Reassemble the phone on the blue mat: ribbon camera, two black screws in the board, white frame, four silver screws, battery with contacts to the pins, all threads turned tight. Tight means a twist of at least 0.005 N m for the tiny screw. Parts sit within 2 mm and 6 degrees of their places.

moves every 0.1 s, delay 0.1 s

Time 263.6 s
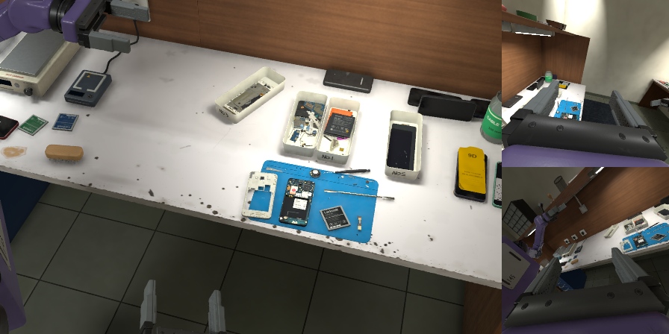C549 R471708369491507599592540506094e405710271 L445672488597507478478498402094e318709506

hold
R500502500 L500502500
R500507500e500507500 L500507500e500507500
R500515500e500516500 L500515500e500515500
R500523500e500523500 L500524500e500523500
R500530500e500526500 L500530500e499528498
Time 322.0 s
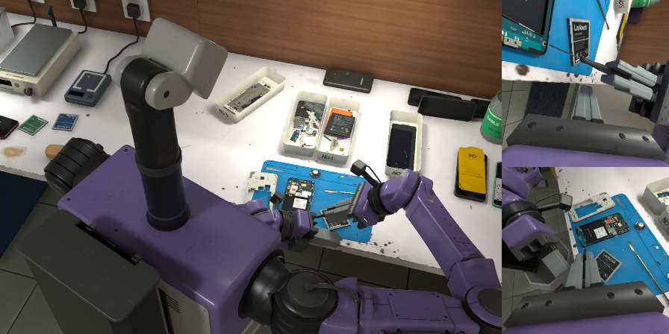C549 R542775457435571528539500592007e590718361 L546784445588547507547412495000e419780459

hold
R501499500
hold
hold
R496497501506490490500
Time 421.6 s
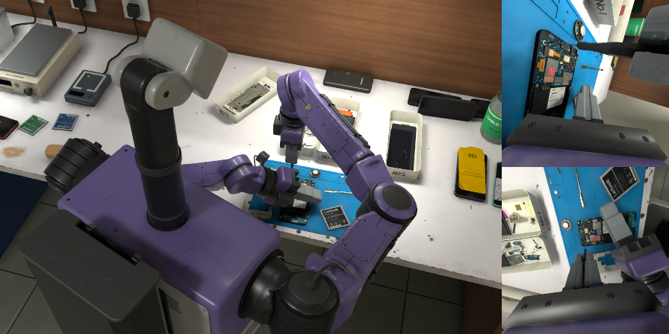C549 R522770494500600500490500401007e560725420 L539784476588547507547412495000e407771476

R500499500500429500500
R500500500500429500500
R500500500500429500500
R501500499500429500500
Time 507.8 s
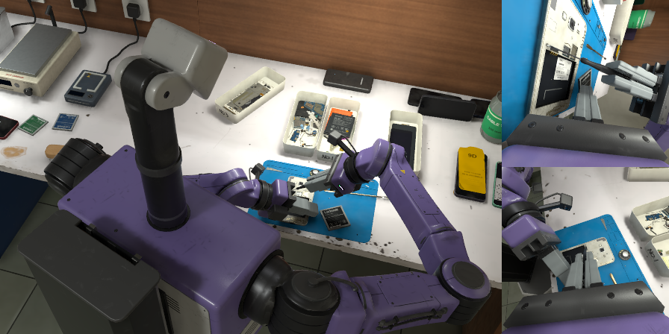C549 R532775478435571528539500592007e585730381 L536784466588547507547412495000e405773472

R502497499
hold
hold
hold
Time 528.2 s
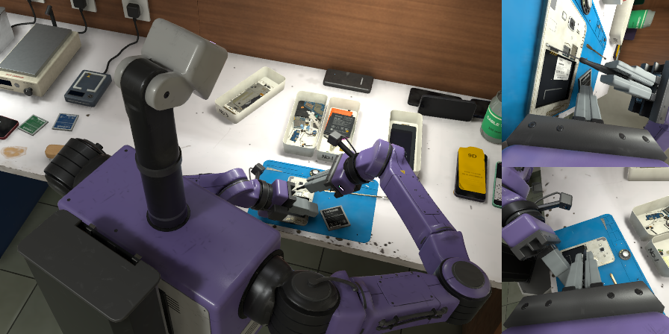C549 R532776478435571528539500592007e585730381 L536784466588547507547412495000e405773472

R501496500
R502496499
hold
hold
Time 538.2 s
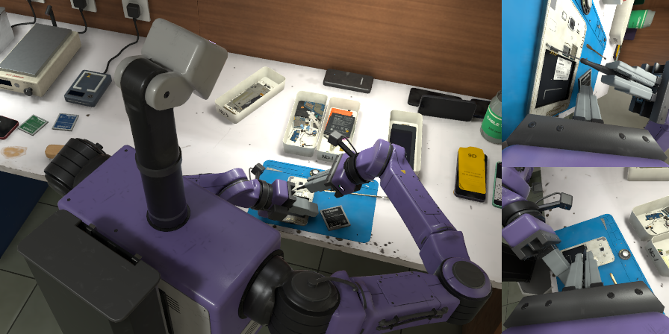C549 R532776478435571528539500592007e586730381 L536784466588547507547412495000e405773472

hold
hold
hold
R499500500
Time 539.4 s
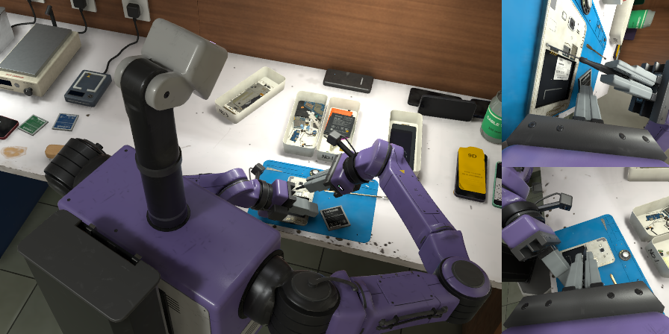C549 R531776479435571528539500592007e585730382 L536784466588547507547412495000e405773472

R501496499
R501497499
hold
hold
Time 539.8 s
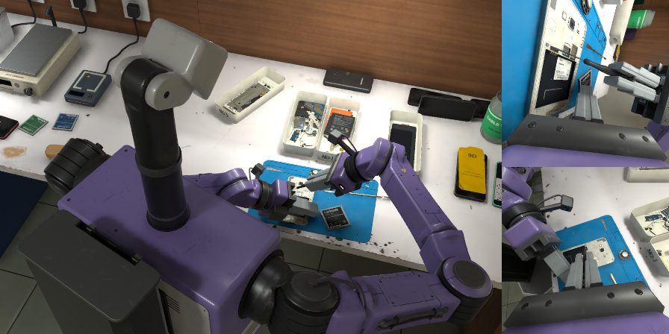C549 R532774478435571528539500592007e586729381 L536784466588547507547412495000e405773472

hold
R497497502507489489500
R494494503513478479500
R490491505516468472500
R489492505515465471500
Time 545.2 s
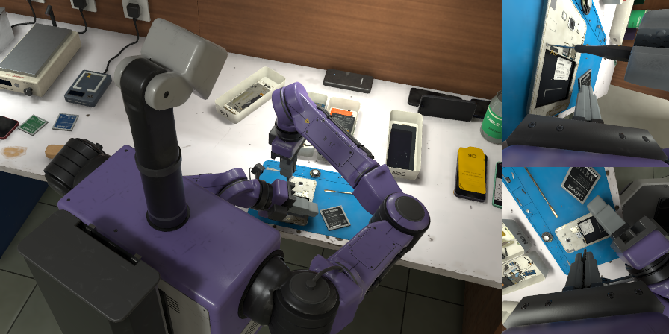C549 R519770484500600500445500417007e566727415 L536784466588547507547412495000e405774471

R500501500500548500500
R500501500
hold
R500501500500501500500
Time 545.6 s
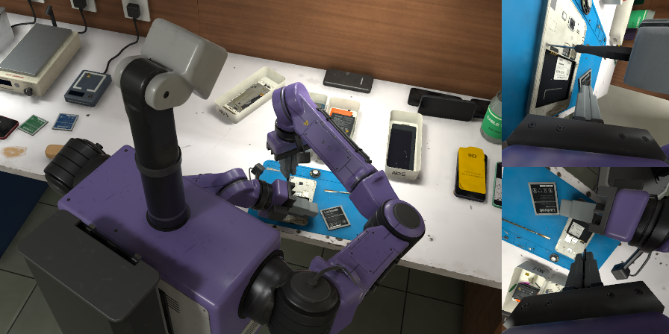C549 R519770484500600500410500456007e564732415 L536784466588547507547412495000e405774471

hold
hold
R500499500
R500497500
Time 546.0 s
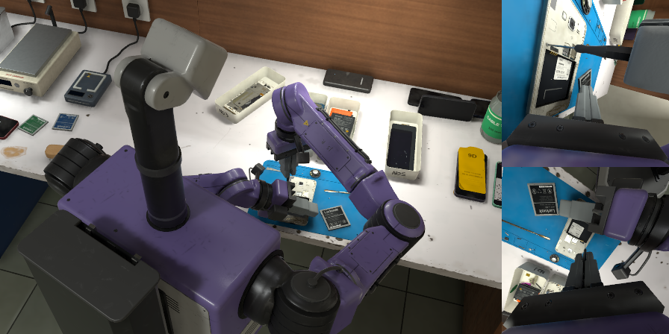C549 R519770484500600500410500457007e564732415 L536784466588547507547412495000e405774471

R500496500500494500500
R500496500500486500500
R500498500500467500500
R500499500500450500500
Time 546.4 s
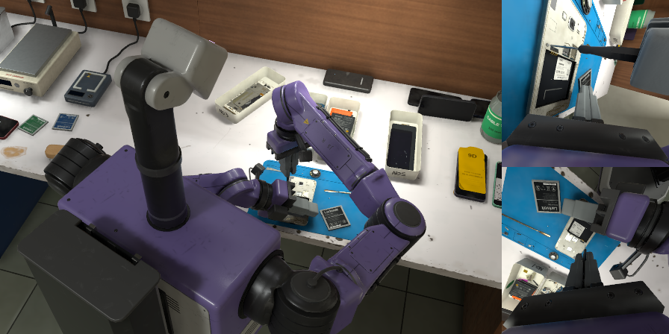C549 R519769484500600500414500448007e564731415 L536784466588547507547412495000e405774471

R500500499500438500500
R500499499500434501500
R499500499500433501500
R500500499500432500500
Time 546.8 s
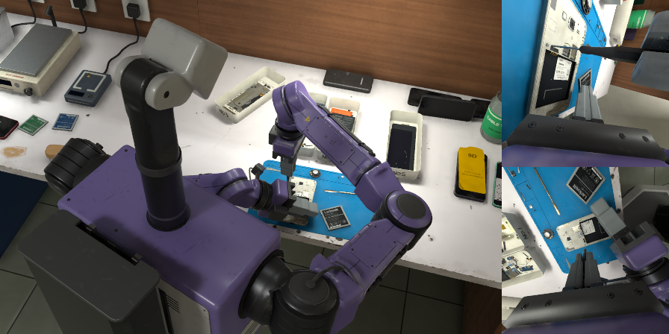C549 R519769484500600500471500404007e566725415 L536784466588547507547412495000e405774471

R500500499500433500500e502486501
R501499499500433500500
R500499499500433500500
R501500499500433500500
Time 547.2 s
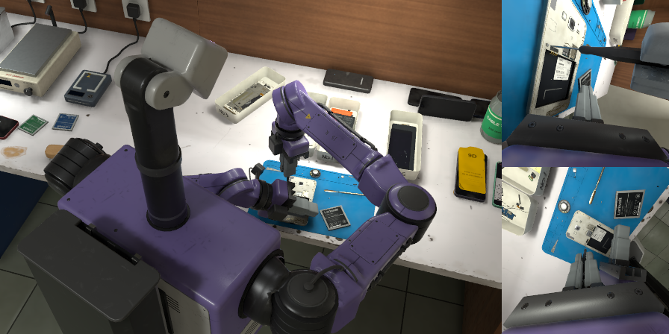C549 R519769484500600500550500413007e567720415 L536784466588547507547412495000e405773471

R500500499500433500500
R501500500500433501500
R501499500500432501500
R501499500500432501500
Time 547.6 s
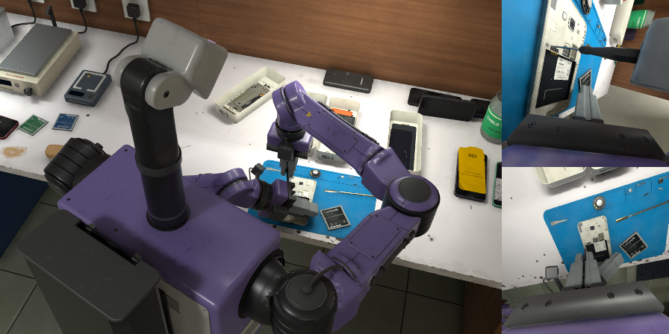C549 R519769483500600500597500477007e568714415 L536784466588547507547412495000e405773471

R501500500500432500500e500490500
R500500500500433500500
R500500500500433500500
R500500501500433500500
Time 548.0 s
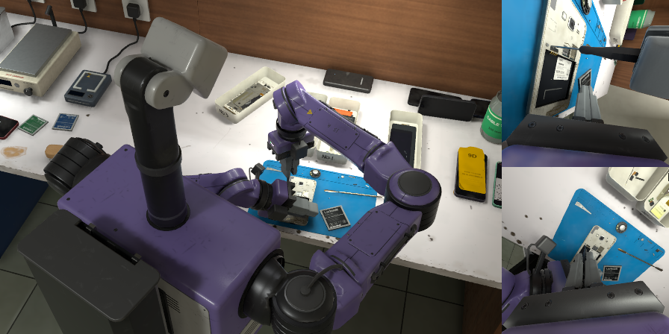C549 R520769483500600500583500556007e568710415 L536784466588547507547412495000e405773471

R500500501500432500500
R501500501500432501500
R501499501500433501500
R500500500500433501500
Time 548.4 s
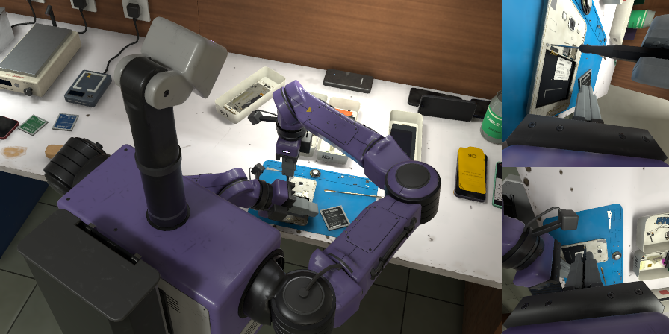C549 R520770484500600500516500599007e567705415 L536784466588547507547412495000e405773471

R500499501500433500500
R499500500500432500500e498492500
R500500501500433500500
R499502500500436500500
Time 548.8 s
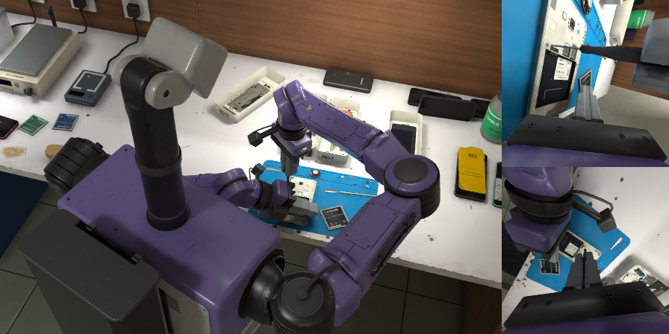C549 R520769484500600500439500579007e567701415 L536784466588547507547412495000e405773471

R500502501500455500500
R500503500500481500500
R500502500500518500500
R500502499500547500500
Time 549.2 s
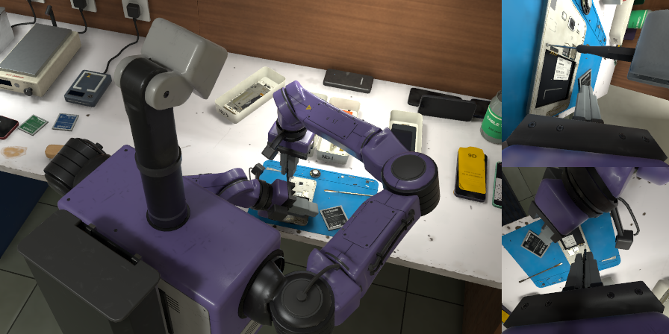C549 R520770484500600500410500543007e566700416 L536784466588547507547412495000e405773471

R500501499500566500500e503513500
R500501499500572500500
R501501499500573500500
R500501499500573500500
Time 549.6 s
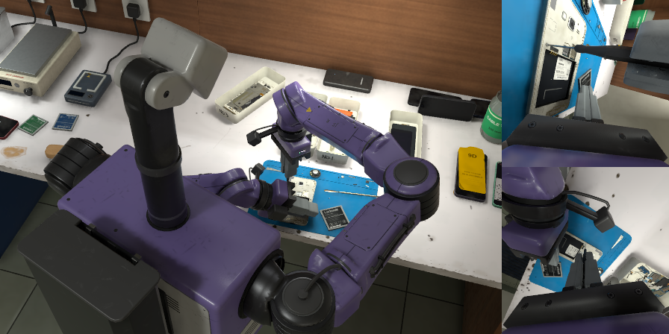C549 R520770484500600500464500593007e567703416 L536784466588547507547412495000e405773471

R500501499500573500500
R500501499500573500500
R500501499500573500500
R500501499500573500500
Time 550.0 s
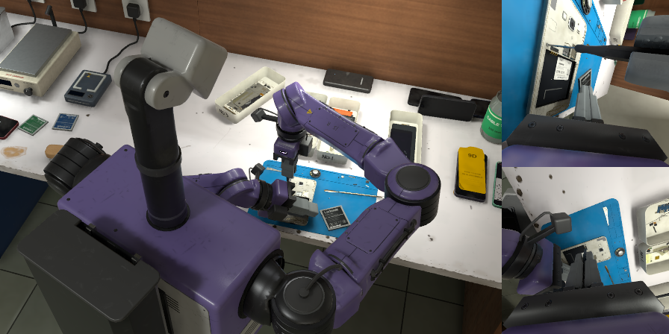C549 R520770484500600500549500587007e568707415 L536784466588547507547412495000e405773471

R499501499500573500500e502517500
R499501499500573500500
R499501500500573500500
R499501500500573500500
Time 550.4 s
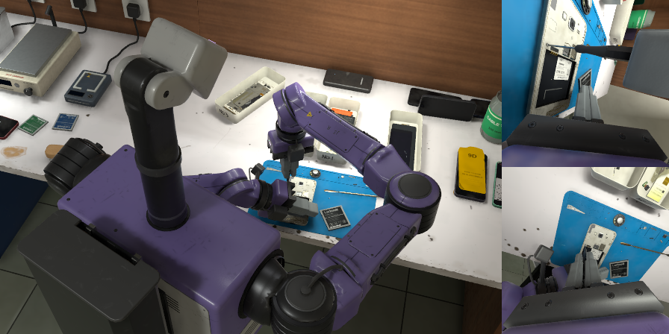C549 R520770483500600500599500517007e568712415 L536784466588547507547412495000e405773471

R499502500500573500500
R499502500500573500500
R499502501500573500500
R499502501500573500500e497520500
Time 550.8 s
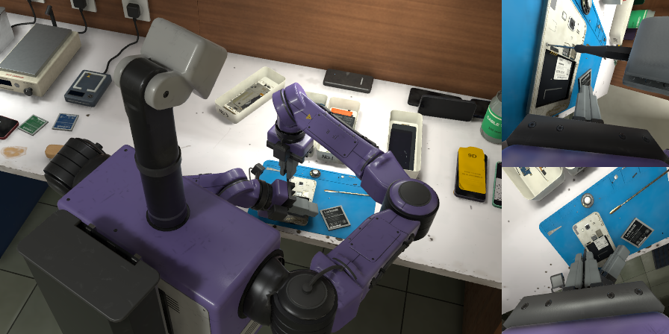C549 R519771483500600500575500434007e568717415 L536784466588547507547412494000e405773471

R500503501500573500500
R500503501500573501500
R500503501500573501500
R500503501500573501500
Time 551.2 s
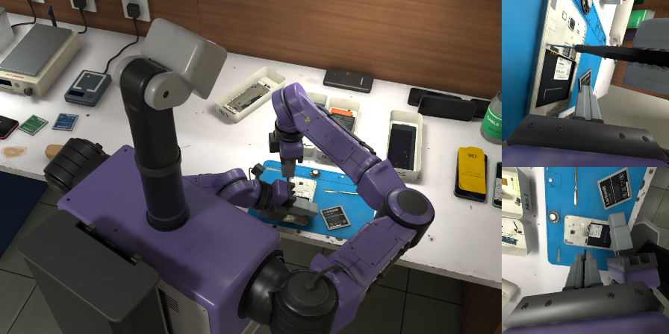C549 R519771484500600500497500400007e567723415 L536784466588547507547412494000e405773471

R500503501500573500500
R500503501500573500500
R501503501500573500500
R501503501500569501500
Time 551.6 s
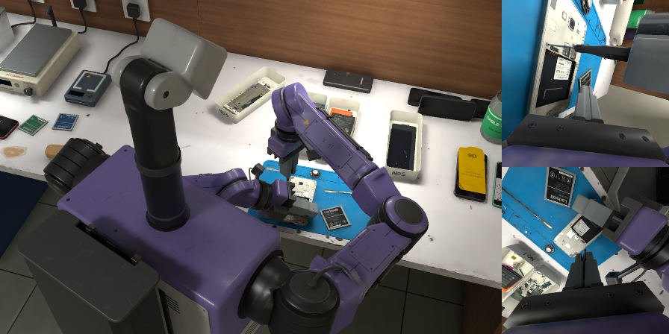C549 R519771484501600500421501439007e565729415 L536784466588547507547412494000e405773471

R501503500500548501500
R501503500500525501500
R500503500
hold
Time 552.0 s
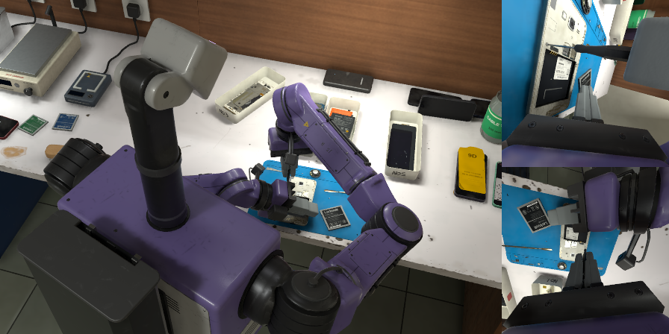C549 R519771484500600500401500489007e563734415 L536784466588547507547412494000e405773471

hold
R500500500
R500497500500498500500
R500496500500493500500
R499496500500485500500
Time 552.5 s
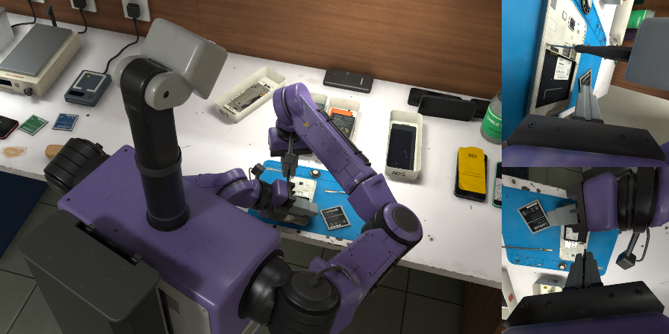C549 R519770484500600500401500489007e563734415 L536784466588547507547412495000e405774471

R499497500500466500500
R499499500500448500500
R500499500500435500500e506484500
R500500499500430500500
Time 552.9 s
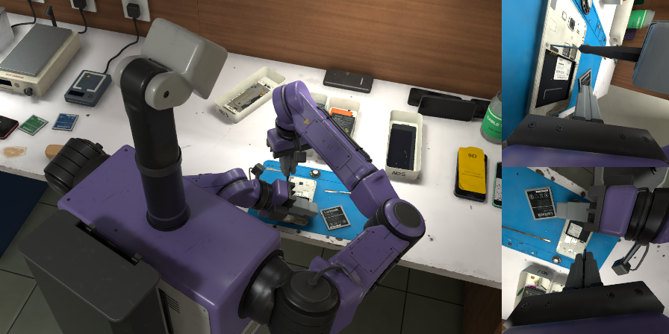C549 R519769484500600500410500456007e564731415 L536784466588547507547412495000e405773471

R500500499500429500500
R500500499500429500500
R500499499500429500500
R500499499500429500500
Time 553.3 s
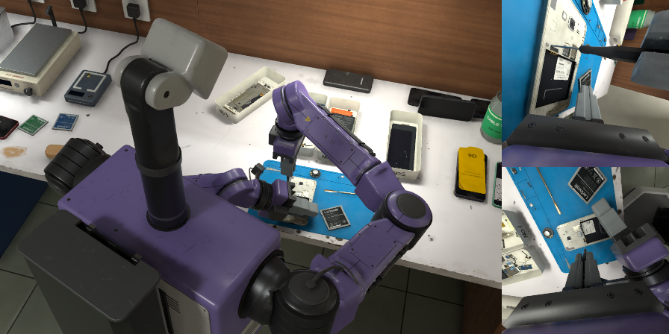C549 R519770484500600500474500403007e566724415 L536784466588547507547412495000e405774471

R500499499500429500500
R500500499500429501500e503486499
R500500499500429501500
R501500499500429501500
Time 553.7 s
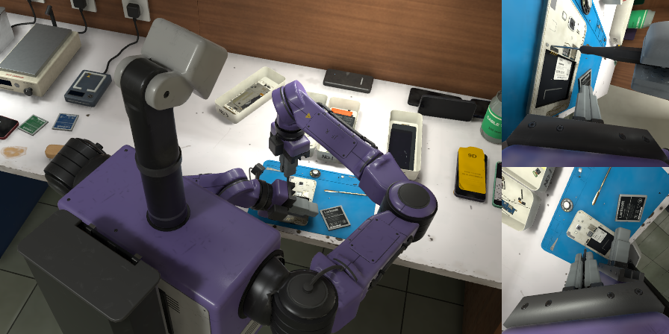C549 R519769483500600500556500417007e568718415 L536784466588547507547412495000e405774471

R501500500500429500500
R501500500500429500500
R501499500501429500500
R501499500501429500500e501489499
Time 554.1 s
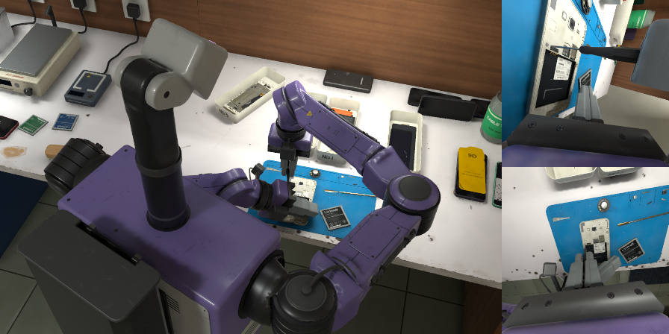C549 R519770483500600499599500489007e568712415 L536784466588547507547412495000e405774471

R501500500500429500500
R500500500500429500500
R500500501500429500500
R500499501500429500500
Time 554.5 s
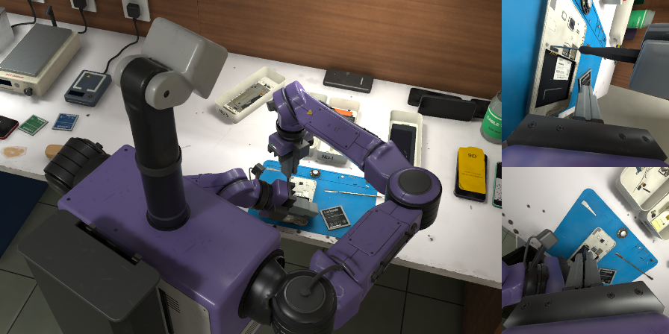C549 R520770483500600500573500569007e568708415 L536784466588547507547412495000e405773471

R501500501500429500500
R501500501500429500500
R500500501500429500500
R499500500499429500500e497492501
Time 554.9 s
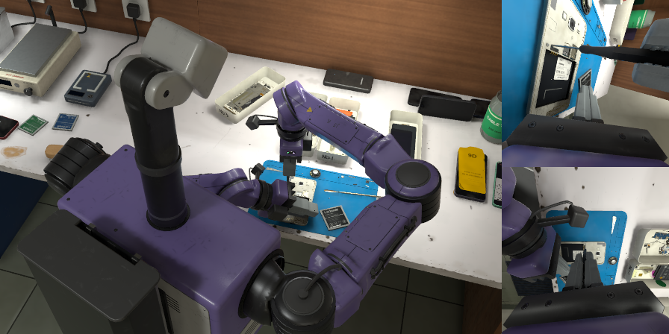C549 R520769484500600501495499600007e567703415 L536784466588547507547412495000e405773471

R499500500499429500500
R499501501500433500500
R500502501500453500500
R500503500500480500500
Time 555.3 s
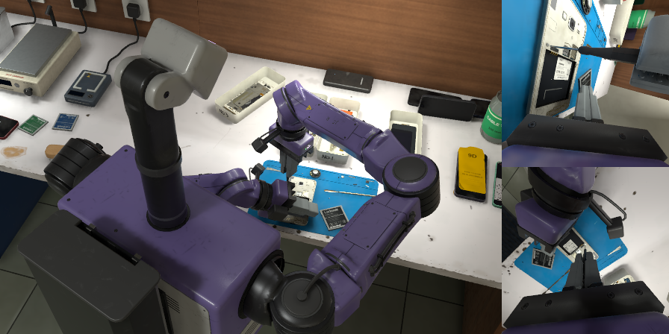C549 R520770484500600500422500562007e566701416 L536784466588547507547412495000e405774471

R500503499500517500500
R500503499500547500500
R501502499500565500500e503512500
R501501499500571500500
